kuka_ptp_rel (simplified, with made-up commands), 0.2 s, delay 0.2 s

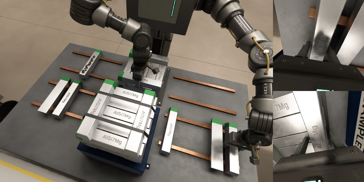R joints 102 -1 -111 106 -66 6 -74, 428 -4 116, -1 0 -100, 100 -1 -1, 70. L joints 87 36 -126 42 -61 25 -77, 612 521 21, 0 0 -100, -2 -100 0, 54. Torso joints 788. Base. Camera 936 121 788, -54 -15 -83, -29 96 2

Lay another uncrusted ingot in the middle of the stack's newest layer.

R: PTP_REL {A1 0.51, A2 0.17, A3 0.41, A4 0.47, A5 -0.23, A6 0.38, A7 0.33}
L: PTP_REL {A1 0.66, A2 0.47, A3 0.24, A4 1.05, A5 -0.45, A6 -0.51, A7 0.16}
L: GRIP(43.7)
